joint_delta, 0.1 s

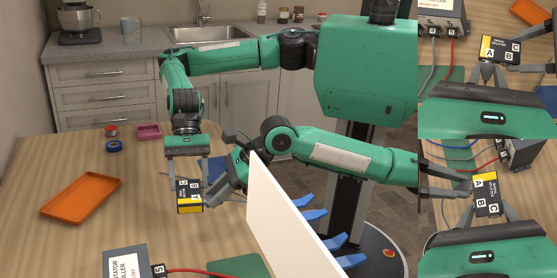R joints 69 67 -70 106 -102 55 6, 655 -335 123, 52 33 -78, 53 -85 0, 66. L joints 66 -8 -62 68 -130 65 7, 679 -261 126, 35 -57 -74, -85 -53 1, 30. Torso joints 570. Camera 1323 38 653, -80 -38 -47, -43 90 0

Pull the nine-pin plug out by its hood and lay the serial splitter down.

R500500500500497499503490 L497508499515500504505490
